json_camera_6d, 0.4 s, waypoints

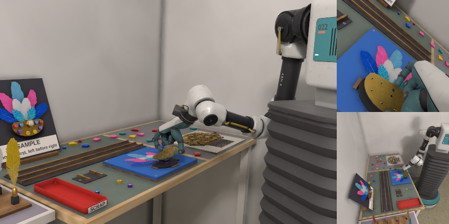R 0 140 1131, -4 98 18, -81 -13 57, 30, tips 16 16 109, 16 77 109, 7 45 63, -10 43 56, -22 42 51. Base. Camera 391, 4 -98 -18
{"arm": {"position": [0.000, 0.140, 1.131], "rotation": [-0.586, 0.120, -0.802, -0.810, -0.135, 0.571], "gripper": 0.030, "thumb": [0.016, 0.016, 0.109], "index": [0.016, 0.077, 0.109], "middle": [0.007, 0.045, 0.063], "ring": [-0.010, 0.043, 0.056], "little": [-0.022, 0.042, 0.051]}, "base": [0.000, 0.000, 0.000]}

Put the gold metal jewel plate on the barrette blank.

{"arm": {"position": [-0.001, 0.141, 1.131], "rotation": [-0.589, 0.119, -0.800, -0.807, -0.135, 0.575], "gripper": 0.015, "thumb": [0.016, 0.021, 0.108], "index": [0.017, 0.072, 0.108], "middle": [0.007, 0.045, 0.064], "ring": [-0.010, 0.043, 0.056], "little": [-0.022, 0.042, 0.051]}, "base": [0.000, 0.000, 0.000]}
